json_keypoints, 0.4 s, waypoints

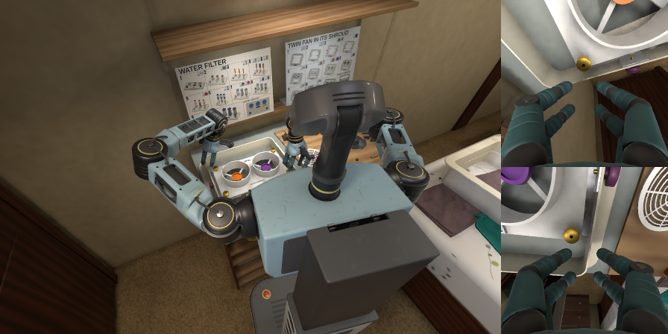R 403 -87 104, -19 -6 -98, 29 -96 0, 32, tips 19 -24 131, 19 24 131, -19 20 130, -19 -20 130. L 533 278 121, 10 31 -95, -98 21 -4, 31, tips 19 24 131, 19 -24 131, -19 -21 130, -19 22 130. Base. Camera -240 205 828, 69 -10 -72, -20 -98 -6
{"right": {"points": [426.2, -79.8, 221.4, 395.7, -62.3, 103.8, 410.7, -112.3, 104.0], "thumb": [18.7, -24.2, 130.8], "index": [18.6, 24.1, 130.8], "middle": [-18.6, 20.3, 129.6], "ring": [-18.6, -20.2, 129.8]}, "left": {"points": [520.9, 240.9, 234.9, 507.8, 282.9, 120.4, 558.1, 272.1, 122.2], "thumb": [19.2, 23.6, 130.9], "index": [18.6, -24.0, 130.7], "middle": [-18.6, -21.4, 130.1], "ring": [-18.6, 21.8, 130.3]}, "base": [0.0, 0.0, 0.000]}

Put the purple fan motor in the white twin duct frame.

{"right": {"points": [376.2, -211.1, 214.0, 367.9, -186.0, 93.9, 372.8, -239.5, 94.4], "thumb": [18.7, -25.0, 130.8], "index": [18.6, 25.2, 130.8], "middle": [-18.6, 24.2, 130.6], "ring": [-18.6, -23.5, 130.5]}, "left": {"points": [510.5, 288.5, 279.0, 493.5, 299.9, 157.9, 539.1, 324.2, 165.0], "thumb": [19.2, 23.7, 130.9], "index": [18.6, -24.3, 130.6], "middle": [-18.6, -23.9, 130.4], "ring": [-18.6, 23.3, 130.6]}}
